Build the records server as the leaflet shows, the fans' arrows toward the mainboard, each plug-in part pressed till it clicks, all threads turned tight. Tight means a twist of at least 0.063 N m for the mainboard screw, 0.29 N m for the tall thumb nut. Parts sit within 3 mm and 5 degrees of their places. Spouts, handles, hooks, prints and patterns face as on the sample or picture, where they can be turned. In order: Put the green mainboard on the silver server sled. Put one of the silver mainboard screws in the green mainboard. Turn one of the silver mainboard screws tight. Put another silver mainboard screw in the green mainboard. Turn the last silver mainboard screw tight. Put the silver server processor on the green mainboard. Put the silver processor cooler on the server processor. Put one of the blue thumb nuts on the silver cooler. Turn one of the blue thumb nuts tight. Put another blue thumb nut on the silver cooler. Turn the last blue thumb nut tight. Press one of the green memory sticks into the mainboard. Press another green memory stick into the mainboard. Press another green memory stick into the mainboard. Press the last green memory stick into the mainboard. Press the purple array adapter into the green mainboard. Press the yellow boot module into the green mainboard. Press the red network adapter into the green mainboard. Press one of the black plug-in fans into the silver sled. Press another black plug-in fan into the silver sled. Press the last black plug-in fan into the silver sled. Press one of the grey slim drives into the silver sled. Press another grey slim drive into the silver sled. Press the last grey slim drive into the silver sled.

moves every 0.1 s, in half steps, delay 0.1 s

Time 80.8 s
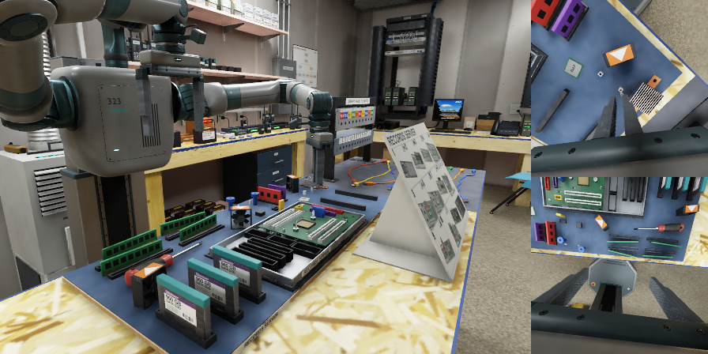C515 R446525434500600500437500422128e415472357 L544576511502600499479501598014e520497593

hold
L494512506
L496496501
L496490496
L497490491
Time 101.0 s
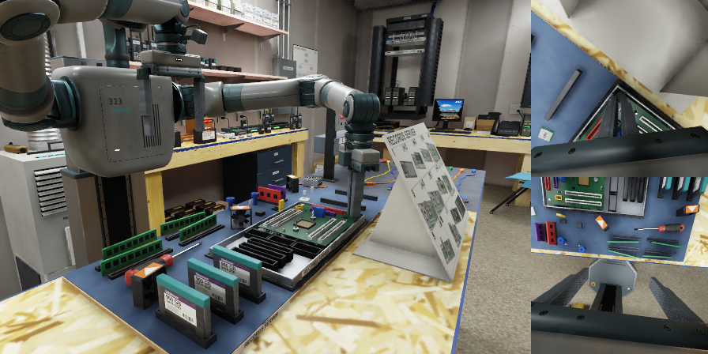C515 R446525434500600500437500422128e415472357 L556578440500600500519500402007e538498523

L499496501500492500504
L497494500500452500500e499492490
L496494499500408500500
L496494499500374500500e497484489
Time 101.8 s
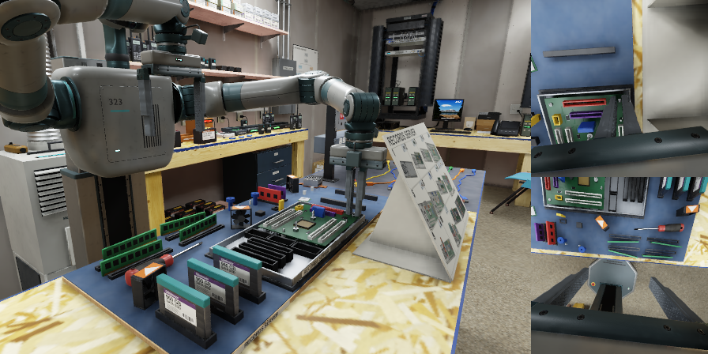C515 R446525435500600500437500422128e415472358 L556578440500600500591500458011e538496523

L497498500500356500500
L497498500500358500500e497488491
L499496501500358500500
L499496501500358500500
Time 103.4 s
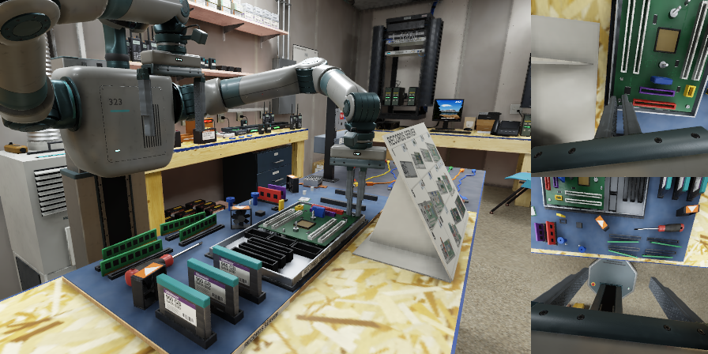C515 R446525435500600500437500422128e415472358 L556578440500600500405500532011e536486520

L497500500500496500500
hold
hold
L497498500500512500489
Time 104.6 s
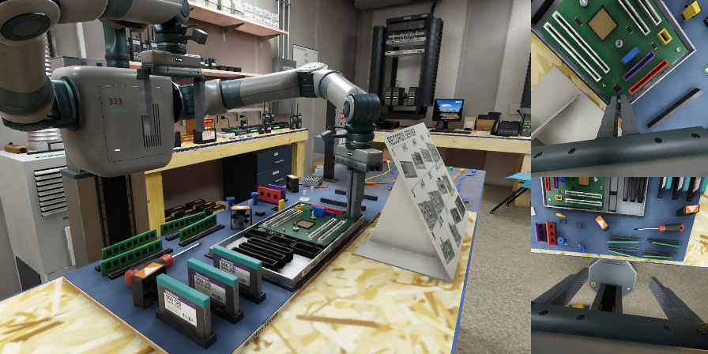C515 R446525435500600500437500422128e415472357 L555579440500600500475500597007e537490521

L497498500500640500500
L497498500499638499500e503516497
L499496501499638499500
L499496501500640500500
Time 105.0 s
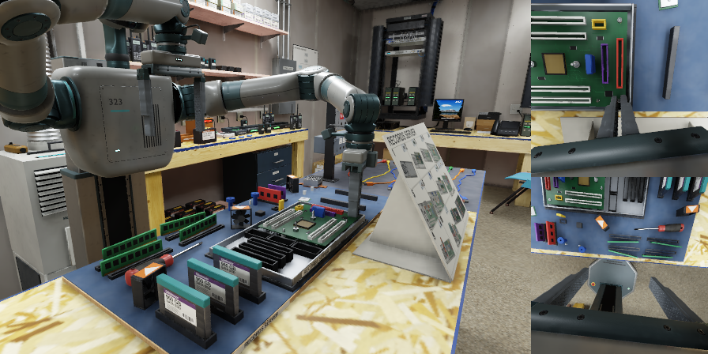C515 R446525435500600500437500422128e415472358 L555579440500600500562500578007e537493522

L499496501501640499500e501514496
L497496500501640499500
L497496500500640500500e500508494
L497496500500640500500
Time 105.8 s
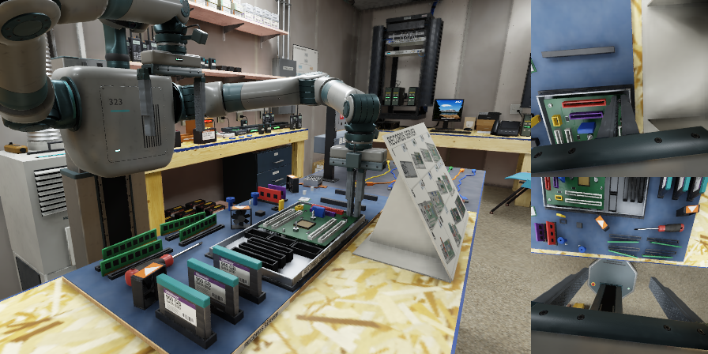C515 R446525435500600500437500422128e415472358 L556579440500600500580500440007e538496522

L497496500500632500500
L497496500500594500500
L497496500500550500500
hold
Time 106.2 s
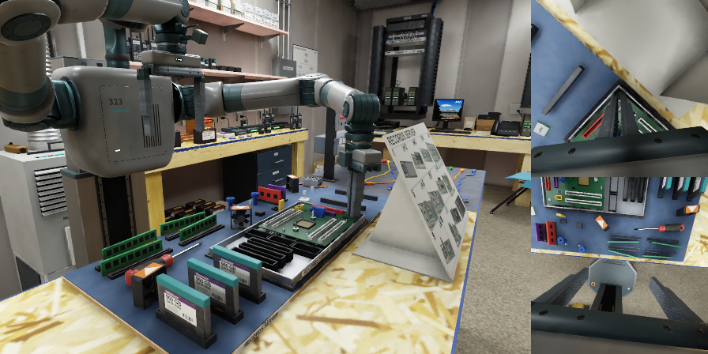C515 R446525435500600500437500422128e415472358 L556579440500600500523500403007e538497522

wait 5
L499494501
hold
hold
L499492501499500499510
L497492500500492500505
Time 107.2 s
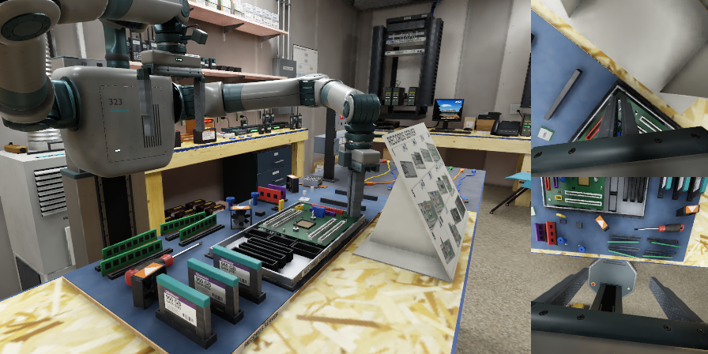C515 R446525434500600500437500422128e415472358 L556579440500600500519500402009e538498523

L499492499499454499500
L497496500500408500500e499494490
L497498500500374500500
L497496500500362500500e497486491
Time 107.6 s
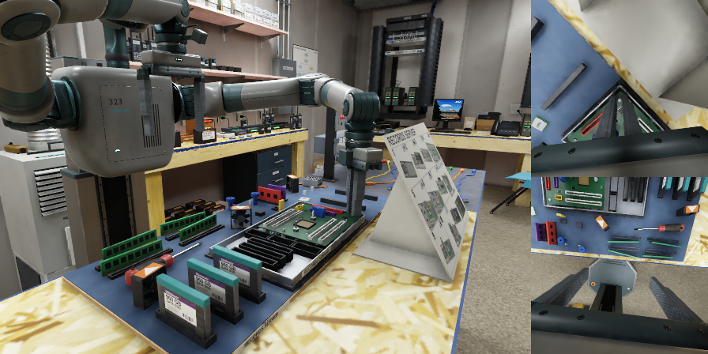C515 R446525435500600500437500422128e415472358 L556578440500600500541500409012e538497523

L497498500500358500500
L497498500500358500500
L497498500500356500500e499494490
L497498500500356500500
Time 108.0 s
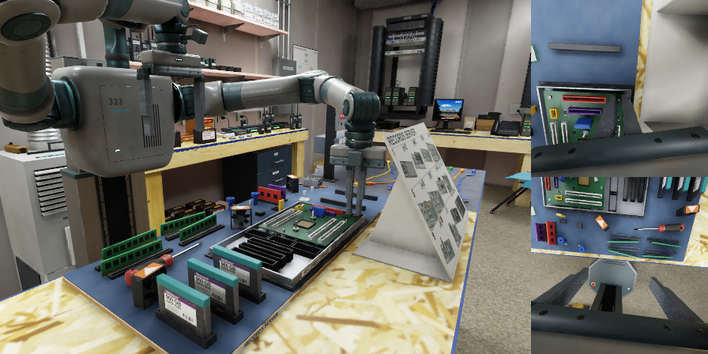C515 R446525435500600500437500422128e415472358 L556578440500600500595500468012e538495522

L499496501500356500500e497488491
L499496501500358500500
L497496500500358500500e497490491
L497498500500358500500
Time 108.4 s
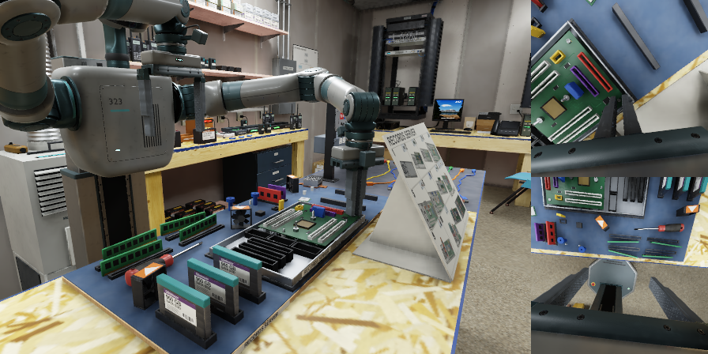C515 R446525435500600500437500422128e415472358 L556578440500600500581500559012e537493522

L497498500500356500500e497488489
L497498500500356500500
L497498500500356500500e496484490
L497498500500358500500
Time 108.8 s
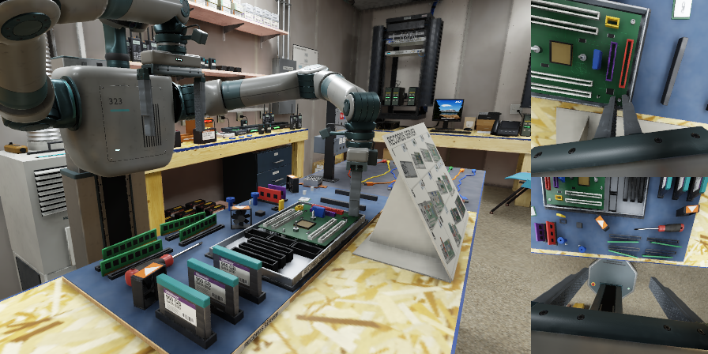C515 R446525435500600500437500422128e415472357 L556578440500600500520500598012e537491521

L497498500500358500500
L497496500500356500500e496486490
L499496501500356500500
L499496501499364499500e496484487
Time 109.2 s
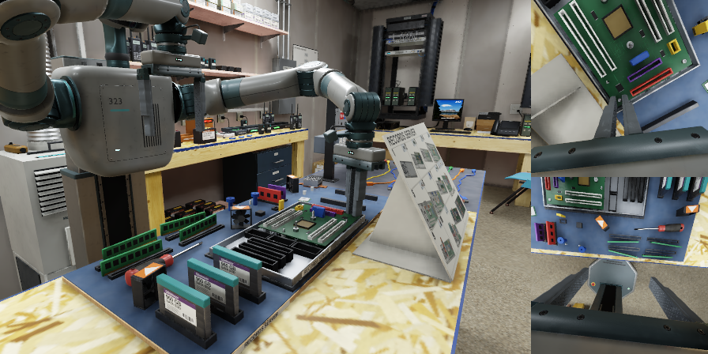C515 R446525435500600500437500422128e415472357 L556578440500600500440500580012e537488520

L497500500499404499500
L497502500
L497502500500482500500
hold
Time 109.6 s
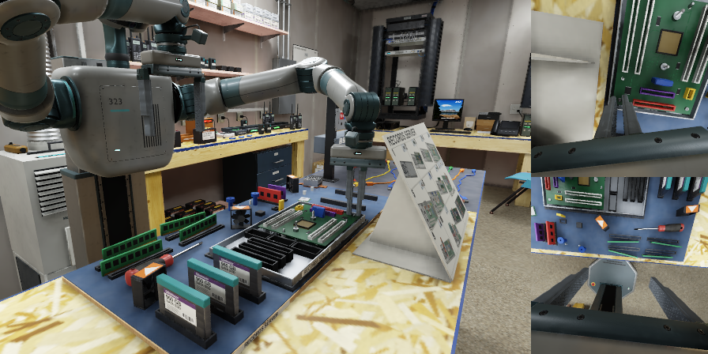C515 R446525435500600500437500422128e415472357 L556578440500600500404500529012e536486520

hold
hold
L497498500500512500488
L496500501500530500500
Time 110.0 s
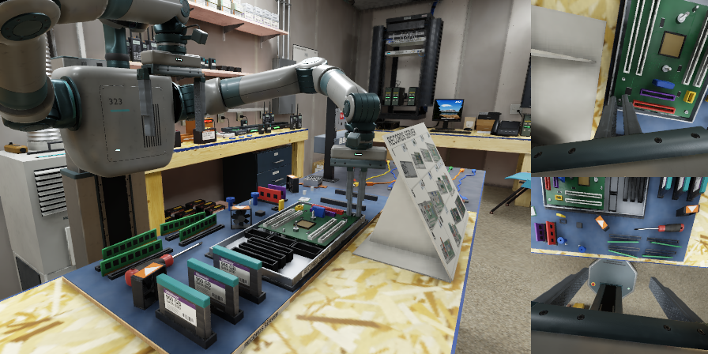C515 R446525435500600500437500422128e415472357 L556578440500600500404500528012e536486520

L497500503500566500500e501508496
L499500501500602500500
L499498501500626500500
L499498501500636500500
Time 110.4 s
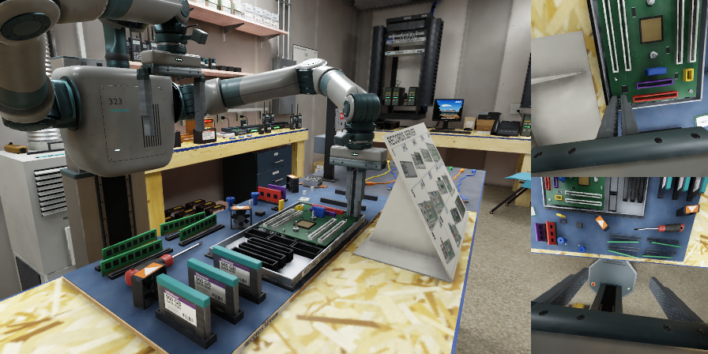C515 R446525435500600500437500422128e415472357 L555578440500600500424500565007e536487520

L499498501500638500500e504522496
L499498501500640500500
L499498501501640499500e501514496
L499498501500640497500
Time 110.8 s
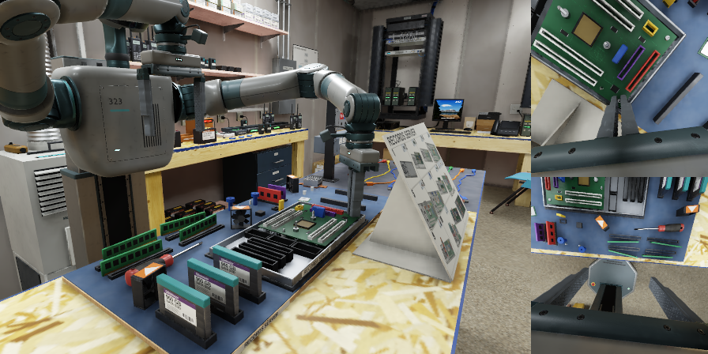C515 R446525434500600500437500422128e415472357 L556578440499600500495500600007e537490521

L497498500499640499500e501510496
L497498500500640500500
L497498500500638500500
L499498501501638499500e501514496
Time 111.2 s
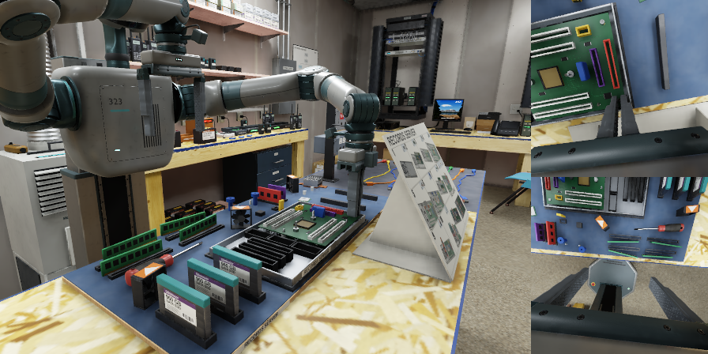C515 R446525435500600500437500422128e415472357 L556578440500600500570500571007e537492522

L499498501500638500500
L499498501500640500500
L499498501500640500500e501514496
L499498501500640497500
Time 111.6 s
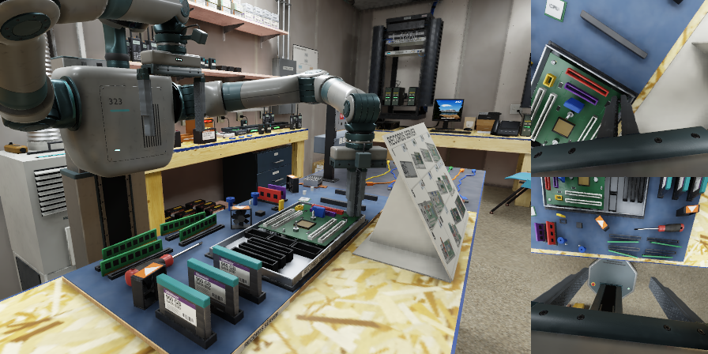C515 R446525435500600500437500422128e415472357 L556578440499600500600501497007e538495522

L499498501500640497500
L497498500500640500500e500510494
L497498500500640500500
L497498500500632500500
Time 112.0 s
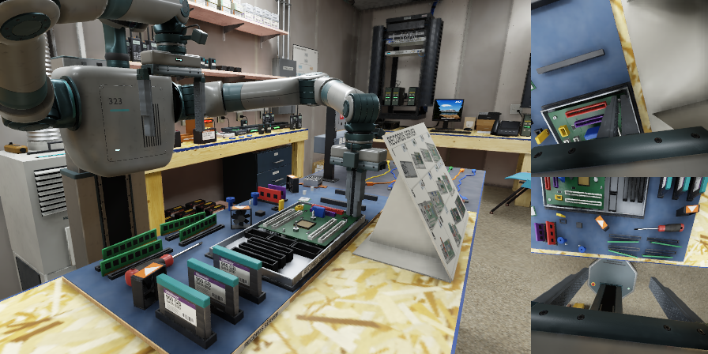C515 R446525435500600500437500422128e415472357 L556578440500600500566500425007e538497523

L497498500500594500500
L499498501500550500500
hold
hold
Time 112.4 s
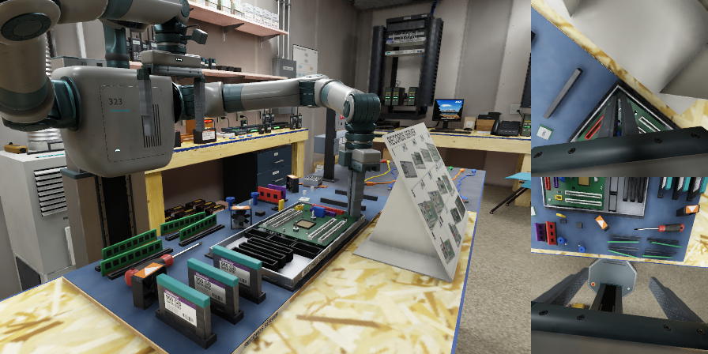C515 R446525435500600500437500422128e415472358 L556578440499600500520500402007e538498523

hold
hold
L497496500501500499510
L497496500501492499505
L497494500500452500500e499492493
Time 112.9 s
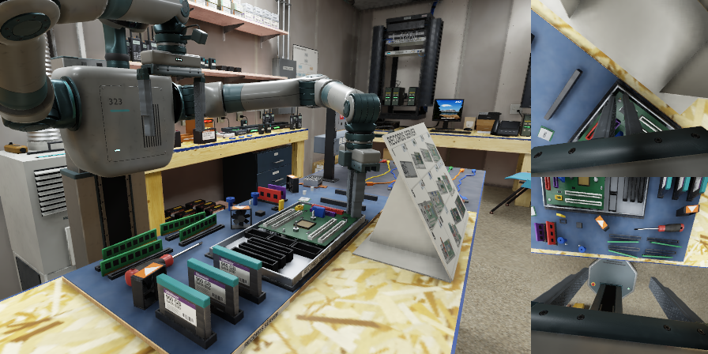C515 R446525435500600500437500422128e415472358 L556578440500600500520500402013e538498522

L497494500499408499500
L497494500499374499500e499490493
L497496500500362500500
L497496500500358500500e497488491
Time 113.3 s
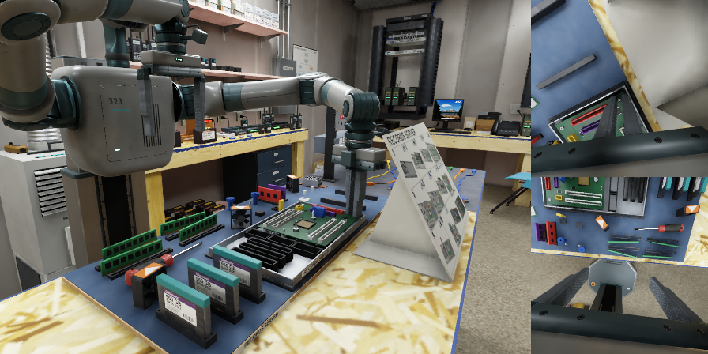C515 R446525435500600500437500422128e416472357 L556578440500600500566500425012e538497523

L497498500500358500500
L497498500500356500500
L497498500500356500500e497490491
L499496501500356500500
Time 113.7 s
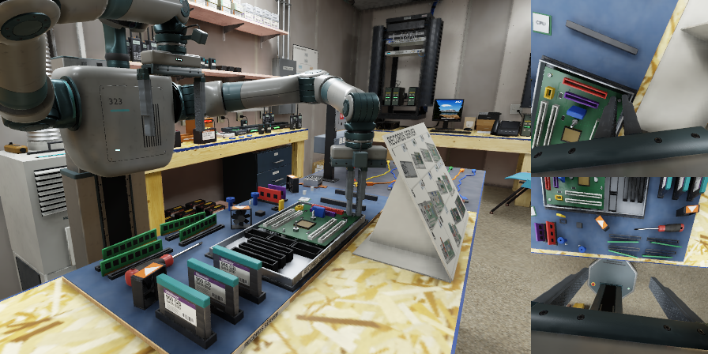C515 R446525435500600500437500422128e415472357 L555578440500600500600500500012e538495522

L499496501500358500500
L497498500500358500500e497490491
L497498500500356500500
L497498500500356500500e496484490
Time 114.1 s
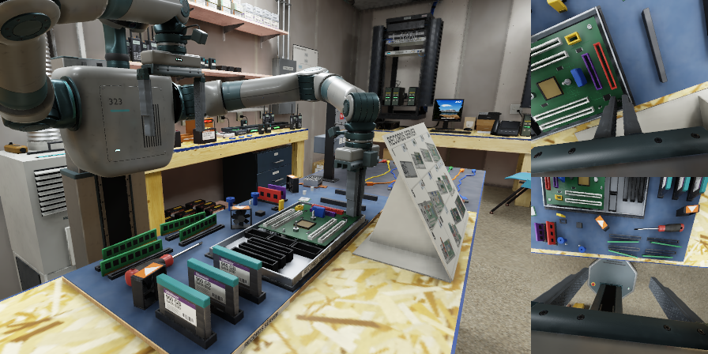C515 R446525435500600500437500422128e415472358 L556578440500600500567500575012e538493522

L497496500500356500500
L497498500500358500500
L497498500500358500500e496486490
L497498500500358500500
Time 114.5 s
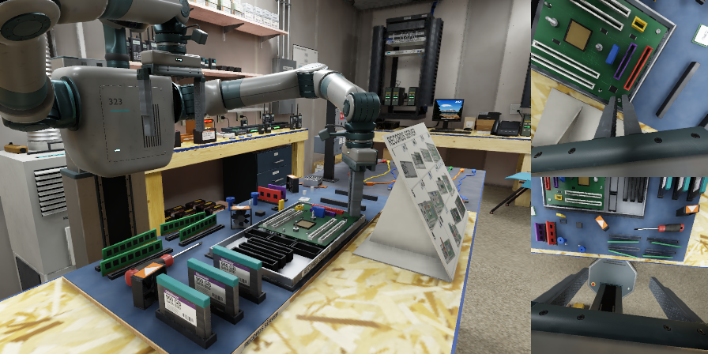C515 R446525435500600500437500422128e415472358 L556578440500600500488500599012e537490521

L497496500499356499500
L499496501499356499500e496484490
L497498500500364500500
L497500500500404500500
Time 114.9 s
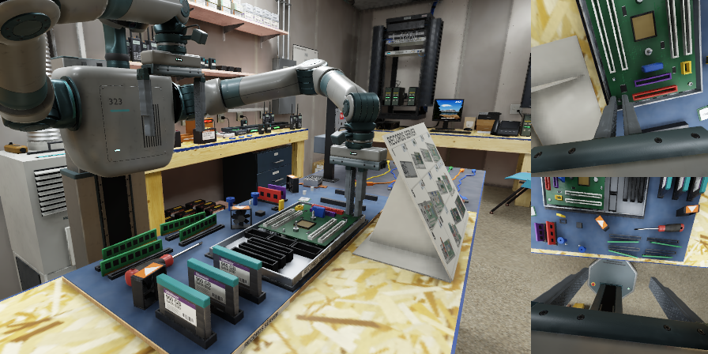C515 R446525435500600500437500422128e415472358 L556578440500600500413500549012e536486520

L497502500500448500500
hold
hold
hold
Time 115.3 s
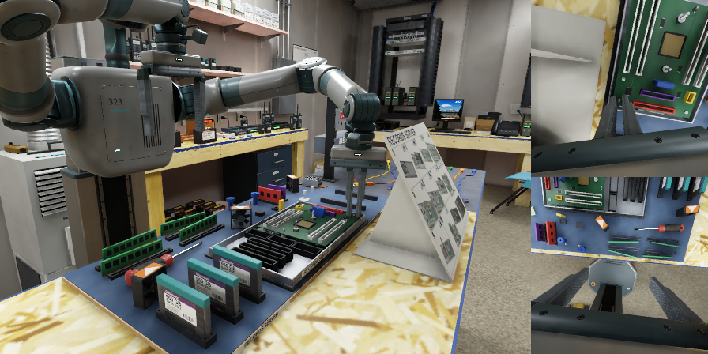C515 R446525435500600500437500422128e415472358 L556578440500600500404500528012e536486519

hold
hold
hold
L499500501
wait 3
L497498500500512500488
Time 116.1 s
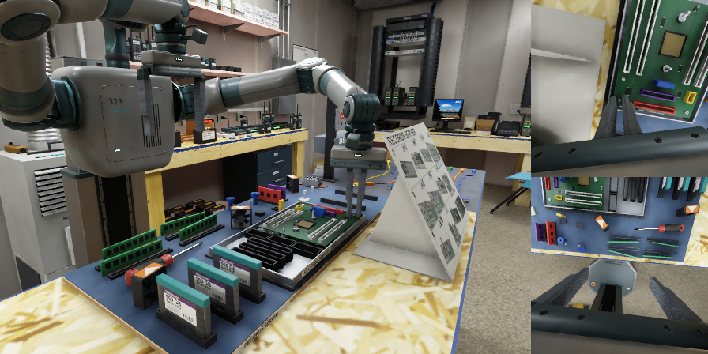C515 R446525435500600500437500422128e415472358 L556579440500600500404500528012e536486520

L497498500500530500500
L497498500500568500500
L497498500500602500500e503516500
L497498500500626500500
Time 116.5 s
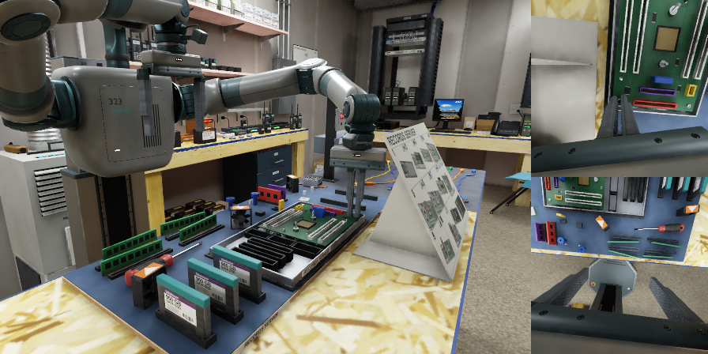C515 R446525435500600500437500422128e415472358 L556579440500600500410500543007e536487520

L497496500500636500500e503516500
L497496500500640500500
L497496500500642500500e503518497
L497496500500642500500
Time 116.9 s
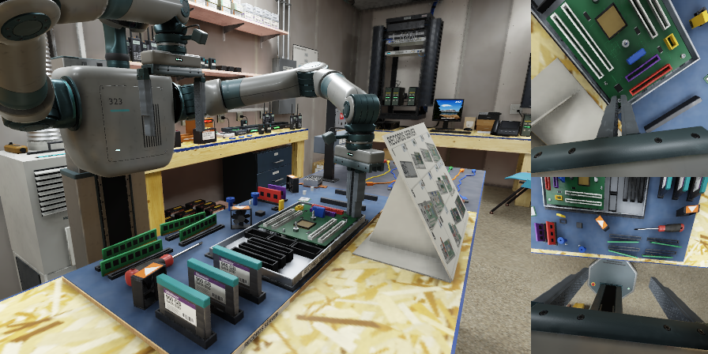C515 R446525435500600500437500422128e415472357 L556579440500600500465500594007e537490521

L497496500500640500500e501512496
L497496500500640500500
L497496500500640500500
L497496500500640500500e501514496
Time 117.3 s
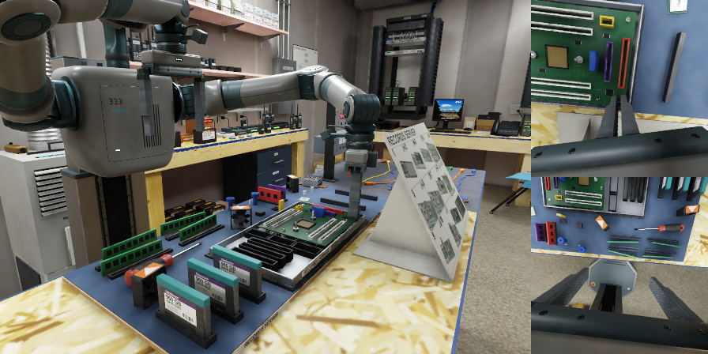C515 R446525435500600500437500422128e415472357 L556579440500600500555500584007e538493521

L497496500500640500500
L499496501500642500500
L499496501500642500500e501516499
L499496501500640500500
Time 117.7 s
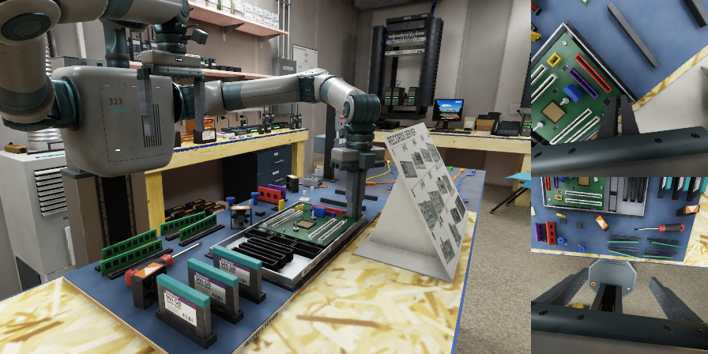C515 R446525435500600500437500422128e415472357 L556579440500600500597500526007e538494522

L499496501500640500500e500508497
L499496501499640499500
L499496501499640499500
L499496501499640499500e501512496
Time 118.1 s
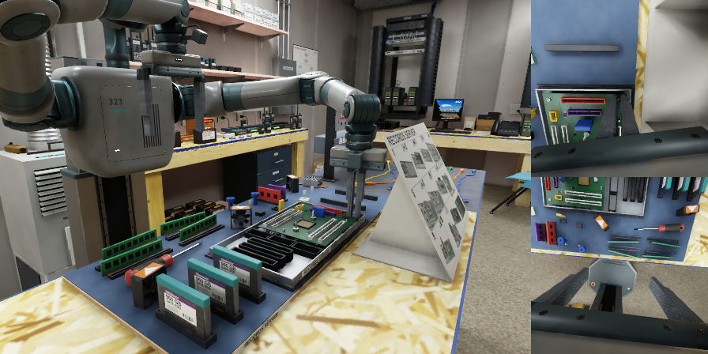C515 R446525434500600500437500422128e415472357 L555579440499600500584501446007e538496522

L499496501500634497500
L499496501500596497500
hold
hold
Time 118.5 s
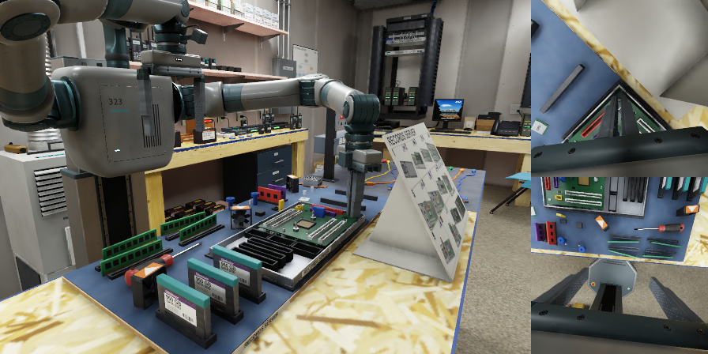C515 R446525435500600500437500422128e415472357 L555579440500600500524500403007e538498523

L499496501500504500500
hold
hold
hold
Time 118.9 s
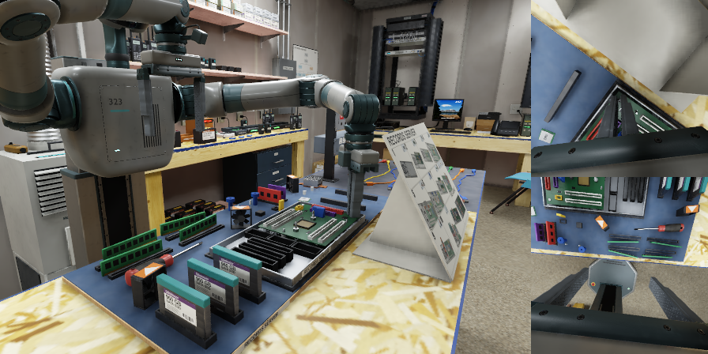C515 R446525434500600500437500422128e415472358 L555579440500600500516500401007e538498523

L499494501501498499510
L499494501501490499504
L499492501500452500500e499492493
L497494500500408500500e497486491
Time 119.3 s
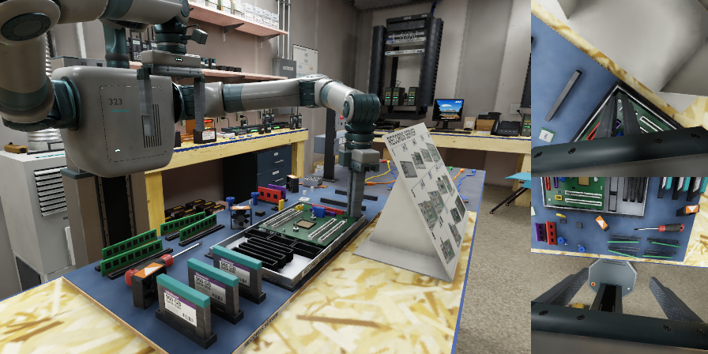C515 R446525435500600500437500422128e415472358 L556578440500600500519500402011e538498523

L497496500500376500500
L496496499500362500500
L497498500500358500500e499494493
L497498500500358500500
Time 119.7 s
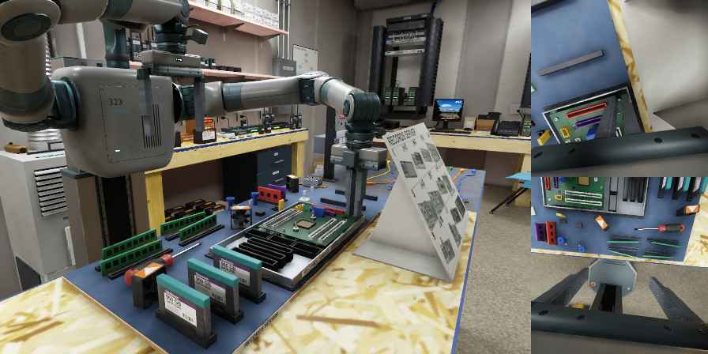C515 R446525435500600500437500422128e415472358 L556578440500600500578500438011e538496523

L497498500500358500500
L497498500500358500500e497488491
L497498500500356500500
L497496500500356500500
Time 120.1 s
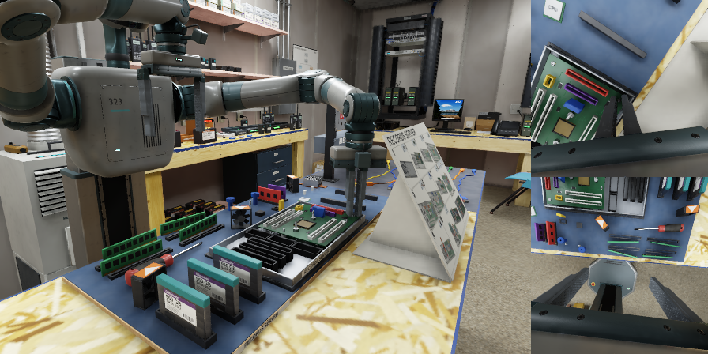C515 R446525435500600500437500422128e415472357 L556578440500600500599500517011e538495522

L497496500500358500500e497490491
L499498501500358500500
L497498500500358500500
L497498500500358500500e497490489
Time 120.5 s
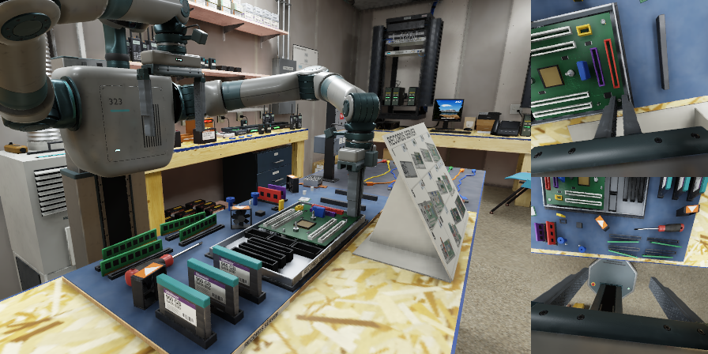C515 R446525435500600500437500422128e415472358 L556578440500600500553500585011e537492522

L497496500500358500500
L497496500500358500500e496484490
L497498500500356500500
L497498500500356500500e494482489
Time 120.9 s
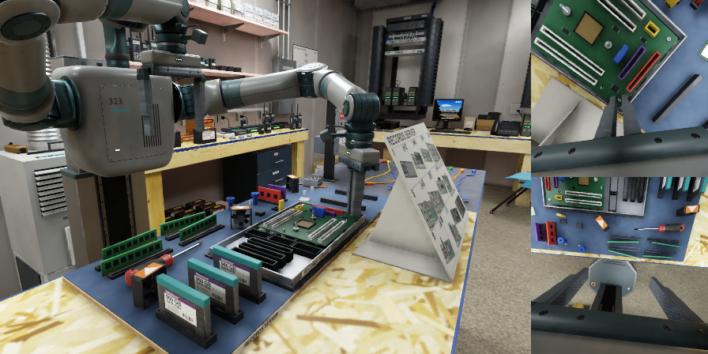C515 R446525435500600500437500422128e415472357 L556578440500600500472500596011e537490521

L499498501500358500500
L499498501499366499500
L499500501499404499500
L497500500
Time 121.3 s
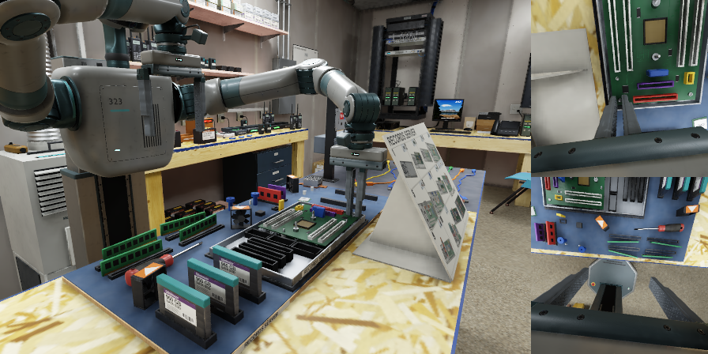C515 R446525435500600500437500422128e415472357 L556578440500600500411500546011e536487520

L497500500500482500500
L497500500
hold
hold
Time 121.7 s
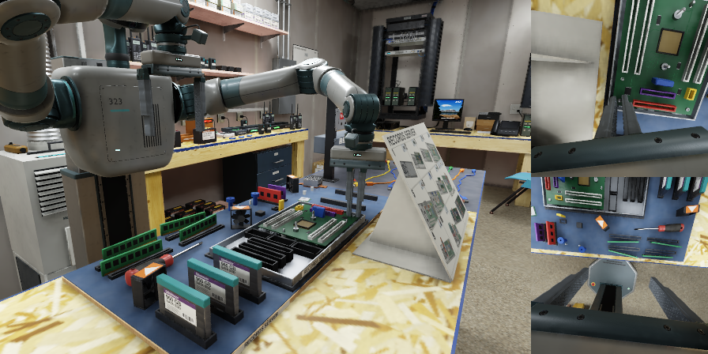C515 R446525435500600500437500422128e415472357 L556579440500600500405500532011e536487520

hold
L497498500500512500489
L497498500500528500500
L499498501500566500500e501508496
L499498501500602500500
